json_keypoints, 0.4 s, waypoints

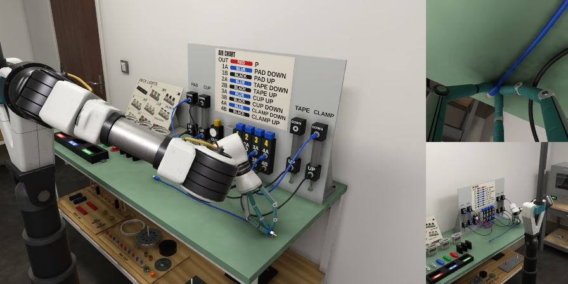R 515 -486 13, 10 -48 -87, 100 4 9, 7, tips 0 -15 199, 5 7 197, -4 6 198. Base. Camera -223 -933 668, 67 63 -38, 69 -72 1
{"arm": {"points": [503.2, -427.5, 117.7, 501.1, -486.1, 12.1, 528.4, -485.0, 14.5], "thumb": [0.0, -14.5, 198.6], "index": [4.6, 7.0, 197.5], "middle": [-3.9, 6.2, 197.7]}, "base": [0.0, 0.0, 0.000]}

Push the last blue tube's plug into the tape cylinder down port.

{"arm": {"points": [503.5, -427.6, 150.8, 502.8, -486.2, 45.4, 527.5, -485.1, 47.5], "thumb": [0.0, 2.1, 192.9], "index": [-9.5, -7.9, 189.5], "middle": [8.5, -8.8, 190.2]}}
